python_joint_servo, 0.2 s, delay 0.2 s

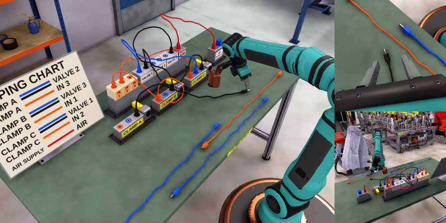R joints 18 -9 118 -23 78 -71, 475 -225 74, -21 -33 -92, -85 52 1, 55. Base. Camera -70 816 908, 53 -51 -67, -70 -72 0
arm.servo_j([0.319, -0.160, 2.056, -0.393, 1.365, -1.234])
arm.gripper.move(0.055)
base.move(0.000, 0.000, 0.000)

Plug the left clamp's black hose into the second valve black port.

arm.servo_j([0.327, -0.151, 2.080, -0.453, 1.332, -1.238])
